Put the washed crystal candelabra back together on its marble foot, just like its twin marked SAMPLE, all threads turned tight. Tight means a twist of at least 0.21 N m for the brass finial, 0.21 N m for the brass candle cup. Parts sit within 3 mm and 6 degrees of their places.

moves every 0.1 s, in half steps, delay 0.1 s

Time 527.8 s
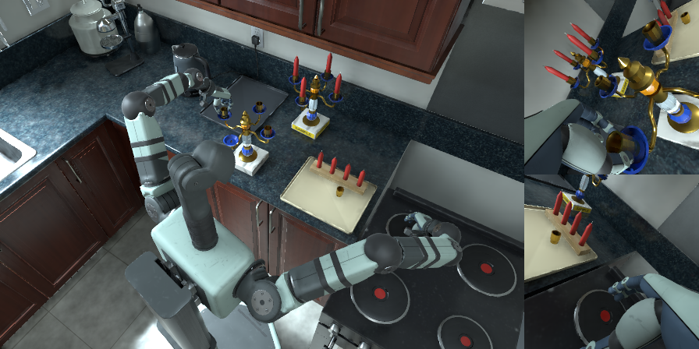C551 R617763402475597507529500596074t512496604i520583605m505583605r492534555e567694347 L462740522499600500410499457014t512480604i512444605m505462558r492465552e411672450

Lt496487498i505512497
Lt496486498i505512497
Lt497485498i504513497
Lt498485498i502513497
Lt500485498i500512497
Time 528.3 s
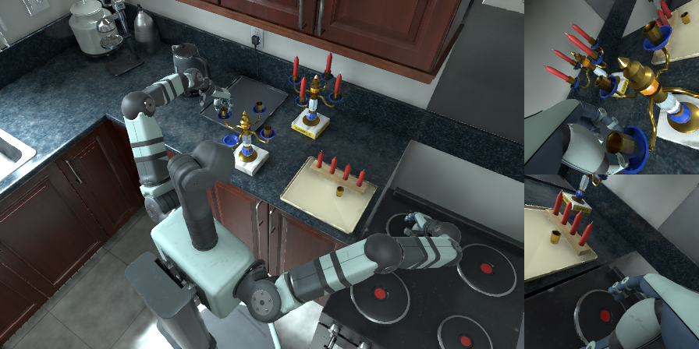C551 R617763402475597507529500596074t512496604i520583605m505583605r492534555e567694347 L462739522499600500410499457010t504478605i521447606m505462558r492465552e411672450

Lt496496500i503502500
Lt495499500i504498500
Lt496501499i504497500
Lt500503500i500495500
Lt507506500i493492500
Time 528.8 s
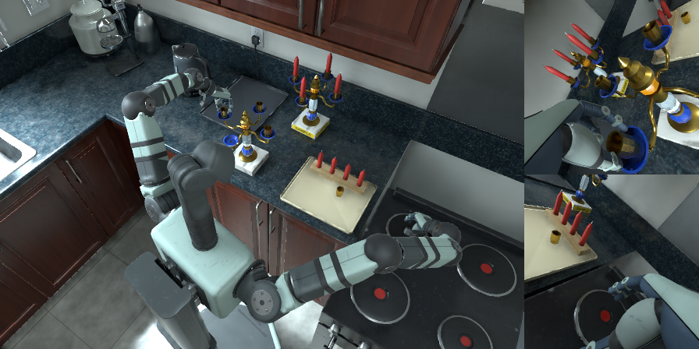C551 R617763402475597507529500596074t512496604i520583605m505583605r492534555e567694347 L462740522499600500410499457008t496476604i528448605m505462558r492465552e411672450

Lt514508500i487492500
Lt516506500i486494500
Lt511501499i491500500
Lt505494499i496507499
Lt501489498i500512498
